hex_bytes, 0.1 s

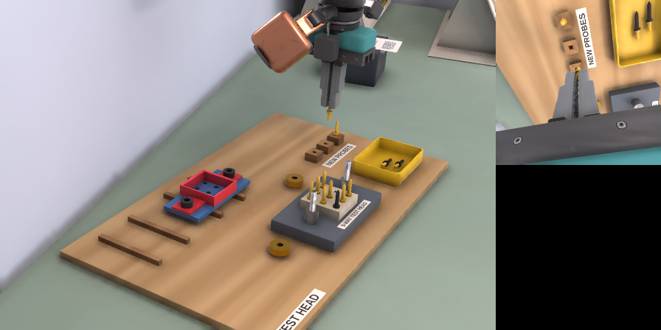R 153 462 1125, 0 100 0, 85 0 -53, 3. Camera 575, 2 46 89, 100 -5 0

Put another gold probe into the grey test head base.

7038917F6800800800FEF
